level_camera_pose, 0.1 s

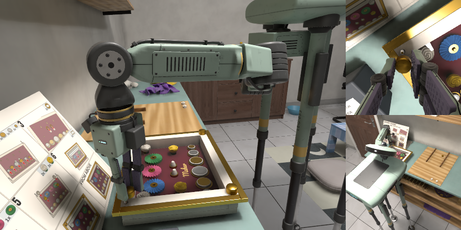R -107 287 371, 0 100 0, 47 0 88, 23. Base. Camera 383, -2 35 94, 100 5 0
R473572343500600500547500588023 B500500500

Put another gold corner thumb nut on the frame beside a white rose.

R472572343500600500547500588000
